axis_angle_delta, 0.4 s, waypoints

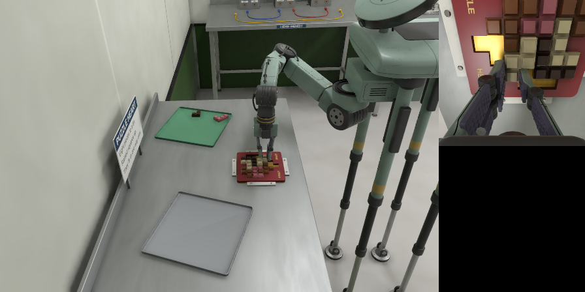R 533 88 886, 0 0 -100, 100 0 0, 18. Base. Camera 621 1196 1712, 6 -81 -58, -100 -4 -5

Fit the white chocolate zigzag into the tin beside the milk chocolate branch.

position: 0.0 0.0 -0.5; gripper: 1.6
base: 0.0 0.0 0.0
